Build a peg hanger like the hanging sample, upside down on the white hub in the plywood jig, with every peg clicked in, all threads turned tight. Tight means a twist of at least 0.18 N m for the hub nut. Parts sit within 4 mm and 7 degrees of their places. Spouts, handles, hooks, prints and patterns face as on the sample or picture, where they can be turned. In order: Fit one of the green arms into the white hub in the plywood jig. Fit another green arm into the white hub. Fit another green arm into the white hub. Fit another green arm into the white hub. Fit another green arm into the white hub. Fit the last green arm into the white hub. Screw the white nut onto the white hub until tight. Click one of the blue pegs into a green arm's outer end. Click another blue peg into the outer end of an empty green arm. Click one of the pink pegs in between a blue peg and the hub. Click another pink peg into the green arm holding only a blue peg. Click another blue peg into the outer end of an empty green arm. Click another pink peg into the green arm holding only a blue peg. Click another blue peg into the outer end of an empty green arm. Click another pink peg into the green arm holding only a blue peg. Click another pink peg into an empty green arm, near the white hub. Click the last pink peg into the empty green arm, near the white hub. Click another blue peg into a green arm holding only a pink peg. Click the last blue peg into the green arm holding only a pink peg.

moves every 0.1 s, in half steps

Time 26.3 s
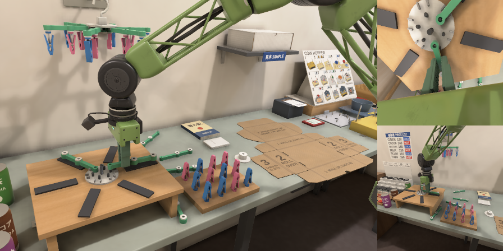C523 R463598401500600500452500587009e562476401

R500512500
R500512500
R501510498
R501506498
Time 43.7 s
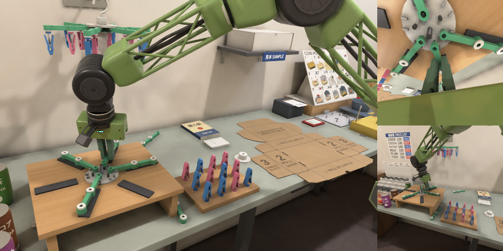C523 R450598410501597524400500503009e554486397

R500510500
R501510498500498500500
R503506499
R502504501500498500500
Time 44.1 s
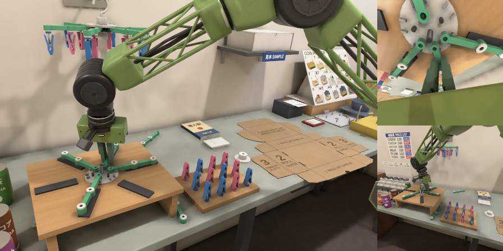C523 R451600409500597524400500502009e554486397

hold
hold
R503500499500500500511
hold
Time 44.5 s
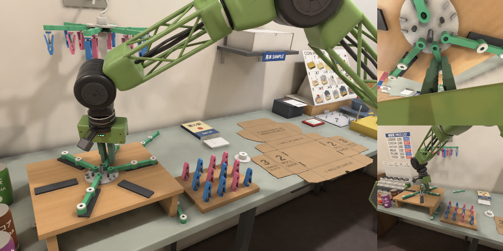C523 R451600410500597524400500501011e554486397

R500500500
hold
hold
hold
R500486500
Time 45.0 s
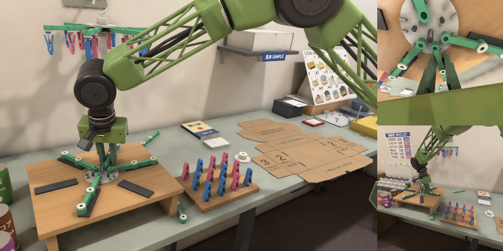C523 R451600410500597524400500501020e554486397

R502472501500498500500
R513460510502494501500
R525462525503486503500
R548472547502474505500
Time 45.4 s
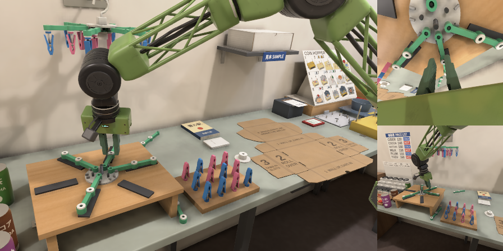C523 R453593412498597525400499496020e558480398

R568488568503466508500
R578504585504460510500
R581514590503460510500
R575522599500470506500
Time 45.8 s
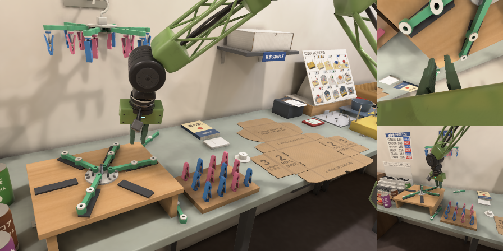C523 R469593429484596525405493468020e573465408

R563528607497484503500
R540536615492506499500
R521540620487526495500
R507544623484538492500
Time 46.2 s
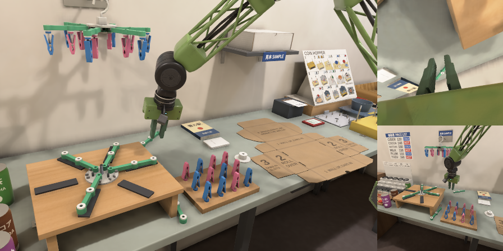C523 R479600453484597519405491471020e576465423

R501542623484544492503
R494538623483550493500
R486534621481552493500
R477526613481554494500
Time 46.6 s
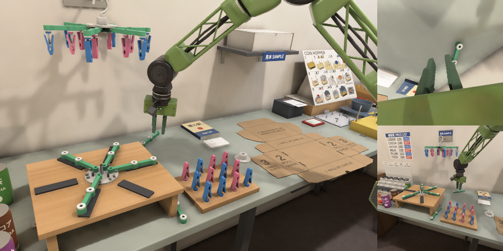C523 R478608479495599509400495507023e569477443

R469520600484552496500
R471522573489540496500
R478530545493526497500
R489532522496514499500
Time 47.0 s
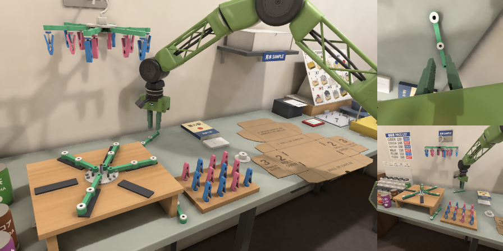C523 R472614496500600500407500537023e563490456

R495526507
R498516499
hold
hold
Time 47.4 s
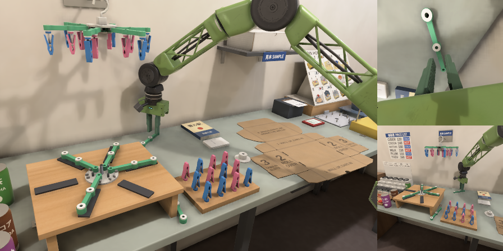C523 R472617497500600500408500539023e561492458

hold
R501512498
R501524498499498502500
R499532497
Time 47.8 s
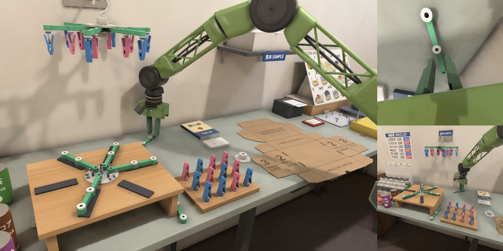C523 R472621496500600500408500538023e561493458

R500528500
R500518500
hold
hold
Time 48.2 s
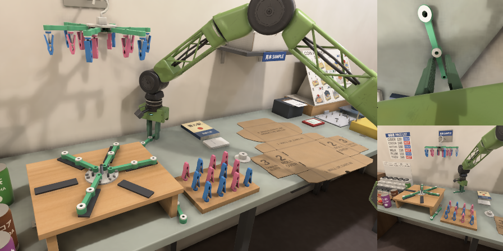C523 R472624496500600500408500538023e559495458

R500500500502500501477
hold
hold
hold
